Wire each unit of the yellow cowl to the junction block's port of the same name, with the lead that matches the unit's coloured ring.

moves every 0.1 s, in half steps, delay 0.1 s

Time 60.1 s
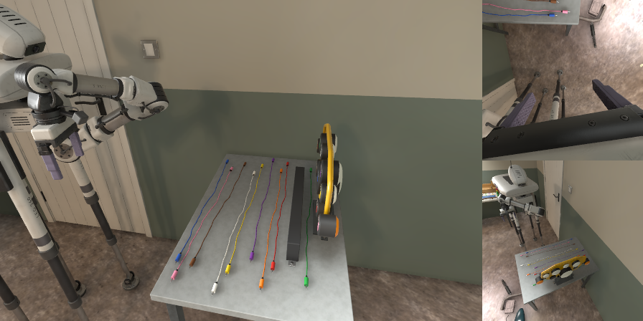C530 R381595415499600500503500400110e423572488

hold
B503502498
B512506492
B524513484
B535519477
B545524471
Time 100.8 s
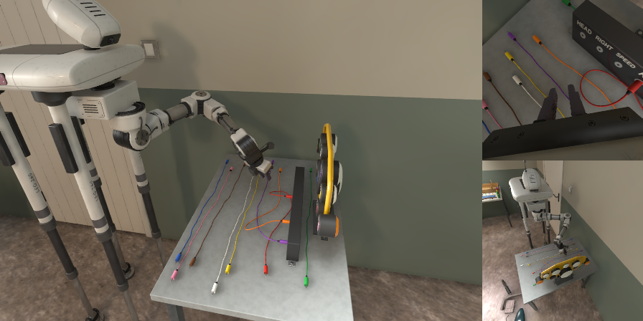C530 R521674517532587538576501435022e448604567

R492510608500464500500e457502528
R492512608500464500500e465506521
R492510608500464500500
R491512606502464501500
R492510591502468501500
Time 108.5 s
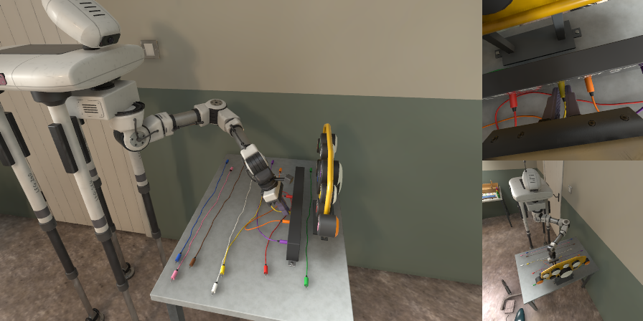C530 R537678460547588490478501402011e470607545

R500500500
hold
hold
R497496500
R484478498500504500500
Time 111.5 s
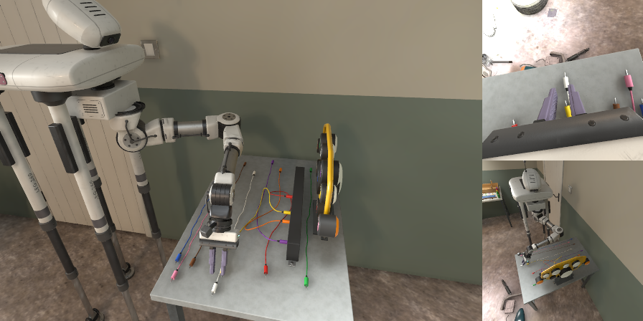C530 R474678391489587453402500522022e485611508

R500500497
hold
hold
hold
R498516496498502499500
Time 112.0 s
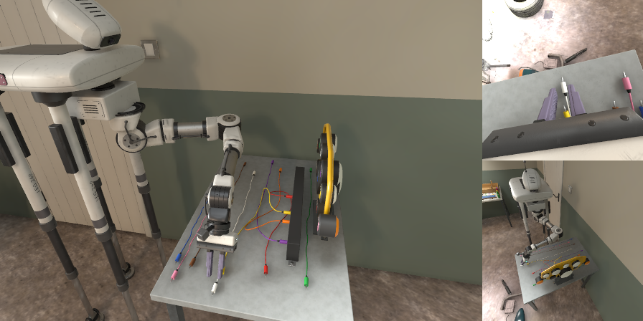C530 R474678390489587453403500523022e485610508

R498532493
R497540490499502502500
R498538493499502502495e500520490
R500534497e499516494
R500528500e500510497
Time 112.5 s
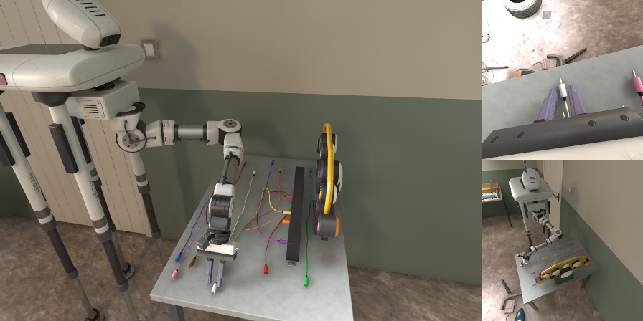C530 R473687389487587452403500525022e485616506

R500516500
R500506500
hold
R500504500500500500483
hold
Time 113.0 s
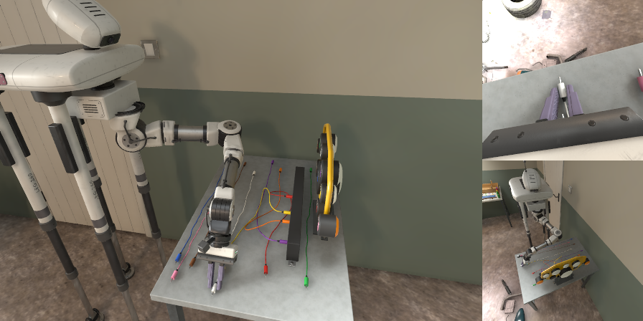C530 R473688389487587452403499525011e485616505

hold
hold
R503504500501498498500
hold
hold
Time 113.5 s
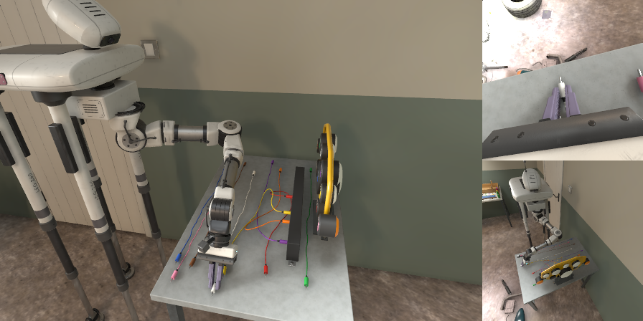C530 R473688389488587452403500524011e485616505

hold
hold
hold
R504478505500498500500
R510452513500494500500
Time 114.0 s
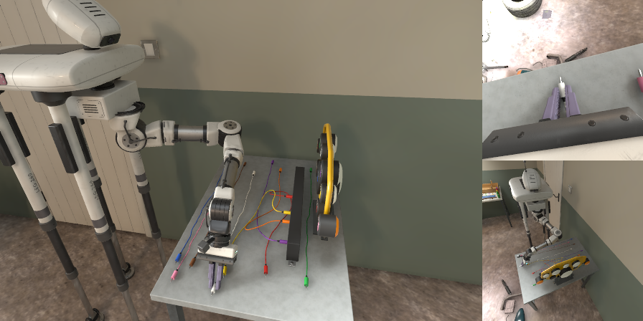C530 R473688389488587452403500524011e485616505

R521442525500480500500
R531452538502468501500e493458542
R536468542500462500500
R539480541500462500500
R536488542500462500500
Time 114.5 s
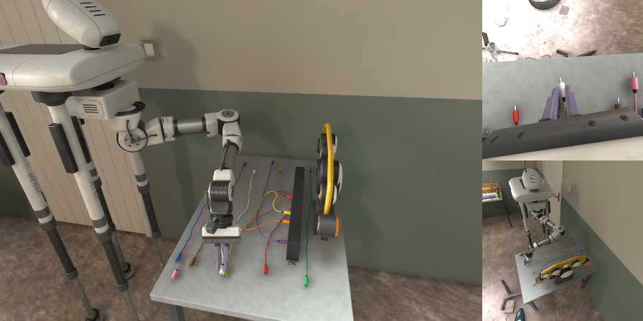C530 R482676398502587450400500497011e483607516

R538490543500462500500
R538492543500462500500e489484532
R538492543500462500500
R536492542500460500500
R538494543502460501500
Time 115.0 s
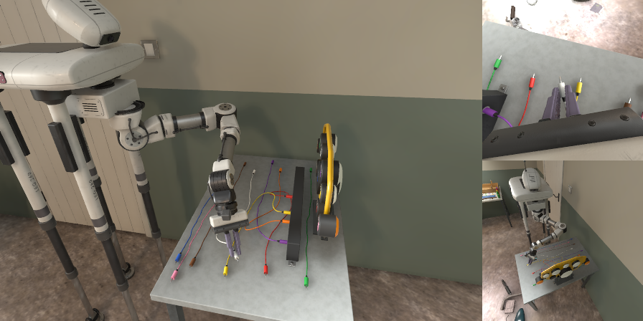C530 R491674408517587453406500466011e481605524

R538494543502462501500
R537496545500462500500e490494520
R537498545500460500500
R537498545501460498500
R537498545501462498500
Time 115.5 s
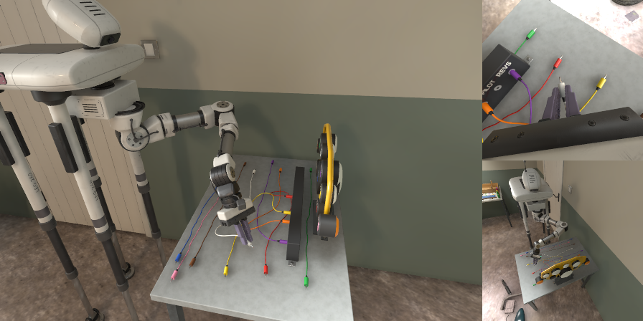C530 R501673419532587463424500435011e478605530

R537500545500462500500
R537502545500462500500e494498511
R537502545500462500500
R535502546500462500500
R537504545500462500500
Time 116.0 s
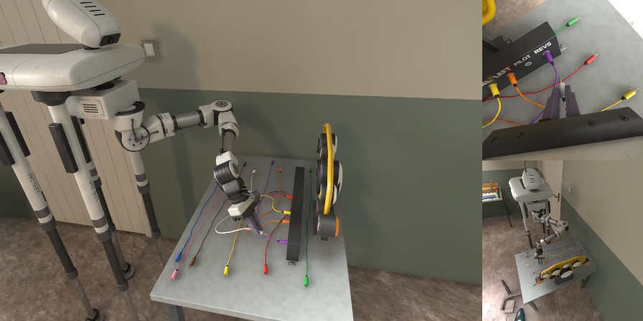C530 R510673431544587476451501413011e477605534

R543510539500462500500e501506498
R552518534500466500500e504510491
R553522519500478500500e507512488
R545524506500490500500
R528516499
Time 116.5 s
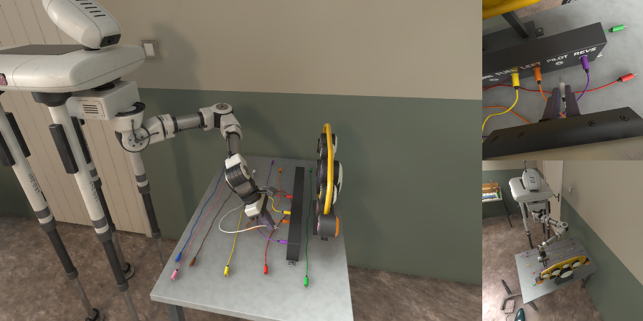C530 R524678439549587489477501403011e477609533

R511508498
hold
hold
hold
hold
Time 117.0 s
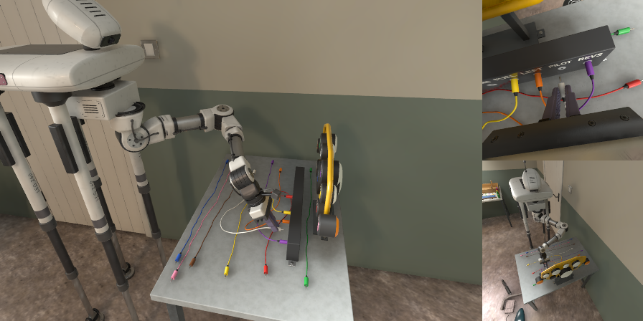C530 R525679439549587489477501403011e477609532

hold
R506500492502498501500
R512498484
R512498484
R513500492
R515500494
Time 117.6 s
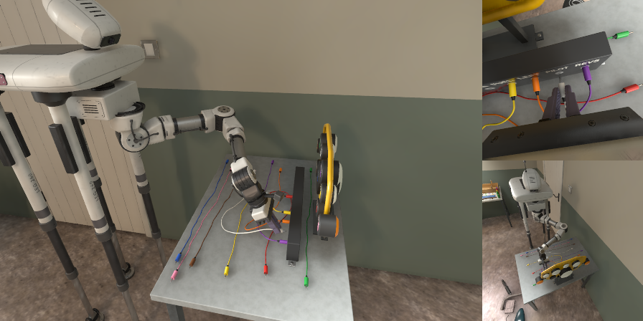C530 R527678436548587490478501402011e479610529

R518500496
R521500495
R525500493
R522500494e507496490
R522500494
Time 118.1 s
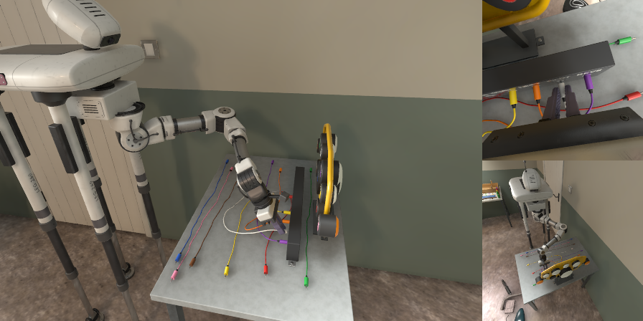C530 R530678436547588491478502402011e480610527

hold
hold
R514500495
hold
R511500496498500496510
R505500496498500496507
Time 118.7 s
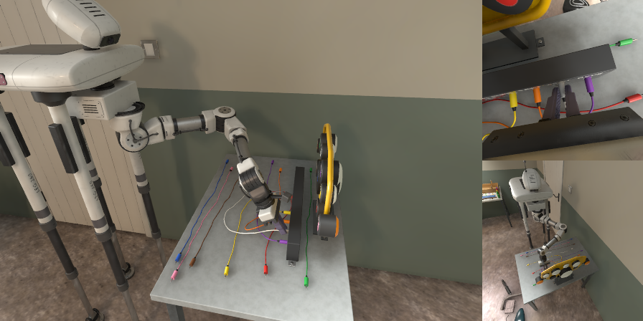C530 R532678435547588491479502402011e480609526

R501500498498502496511
R498500499
hold
hold
R497498500
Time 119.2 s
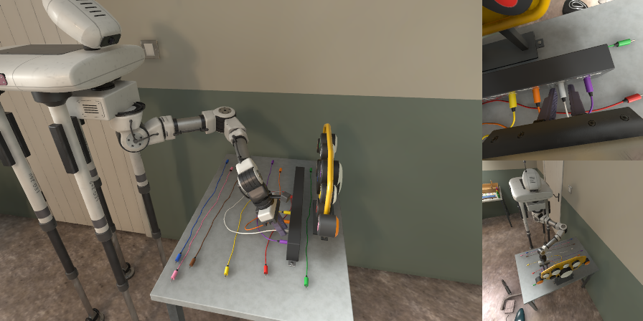C530 R531678435548587490478501403022e480610527

R484480501500502500500
R470460500500506500500
R452460494500520500500
R442474487500532500500e487474528
R439488482500538500500
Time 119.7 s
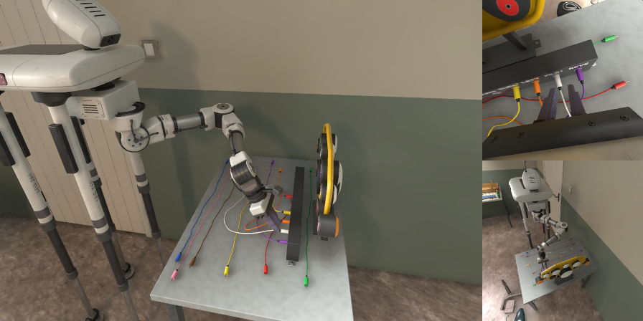C530 R524672434547587486468501405022e478607530

R441496479500538500500
R443500480500538500500
R443500480500538500500
R443500480500538500500
R441502482502538501500e493492512
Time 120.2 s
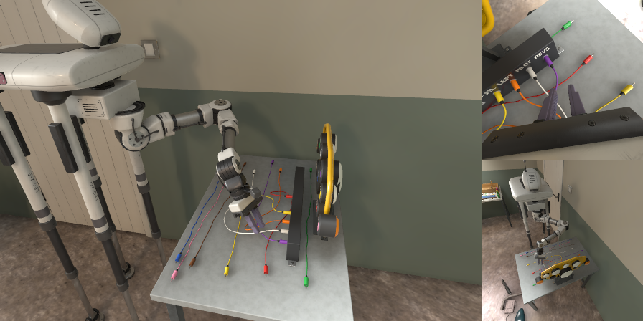C530 R508671429540587470438501421022e476605536

R441502482502538501500e494488511
R443502480499538502500e495492506
R443504480499538502500
R441506482500538500500
R440506483500538500500
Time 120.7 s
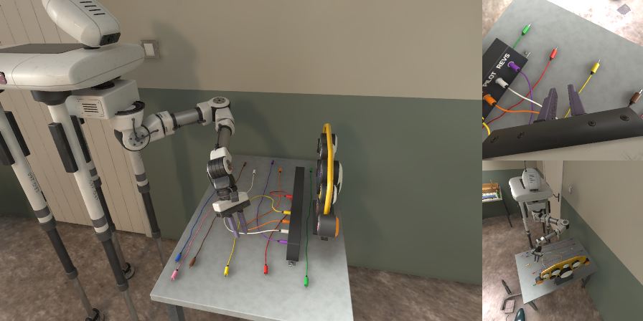C530 R491672424525587458413501450022e474603538

R441506482500538500500
R441508482500538500500
R440510483500538500500e504496495
R440512483499538502500e504498491
R440510483500538500500e507498490
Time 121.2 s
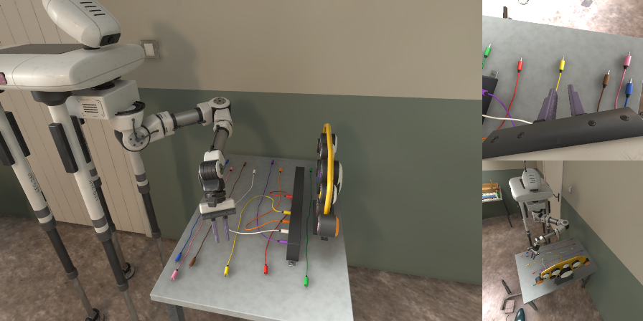C530 R476674420509587452401500483022e475603537

R442510484500538500500
R442510484500538500500
R439514485502538501500
R441512486500538500500
R450510488500534500500
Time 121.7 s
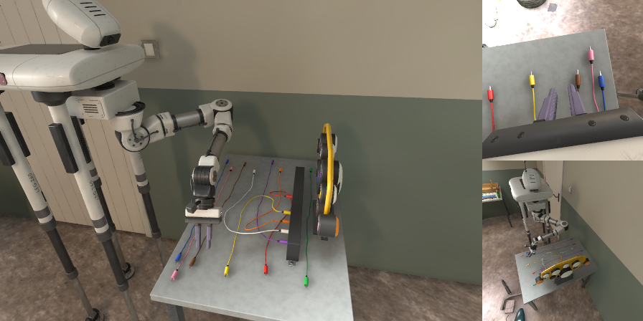C530 R462677416493587452401500514022e477604533

R460508490500526500500
R476504492500516500500
R490502497e503496490
hold
R500500500
